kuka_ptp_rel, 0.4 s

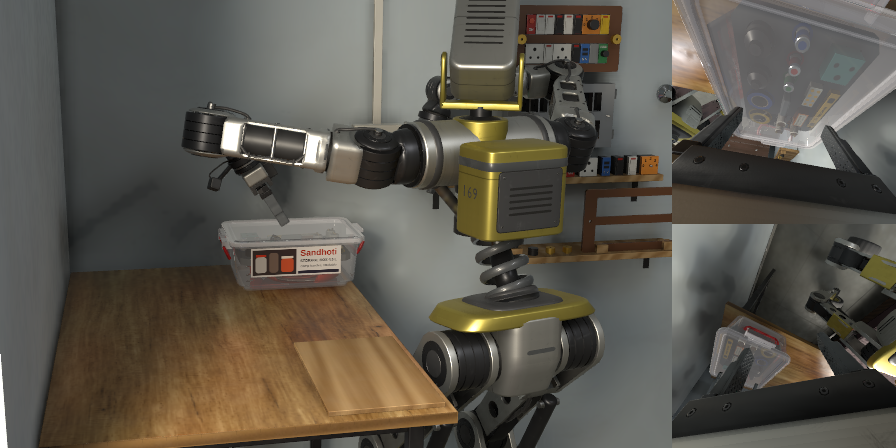R joints 114 36 -97 123 112 -66 145, 328 -25 210, 1 33 -94, -87 -47 -17, 89. L joints 113 66 -118 99 -51 75 100, 412 257 147, -12 -50 -86, 97 -24 1, 110. Torso joints 316. Base. Camera -1464 1024 594, 88 -42 -23, -43 -90 1

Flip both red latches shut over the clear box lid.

R: PTP_REL {A1 0.19, A2 -6.66, A3 -7.38, A4 -2.43, A5 -5.95, A6 12.87, A7 22.37}
R: GRIP(98.9)
L: PTP_REL {A1 0.22, A2 1.14, A3 -2.04, A4 -13.34, A5 1.82, A6 7.71, A7 -12.50}
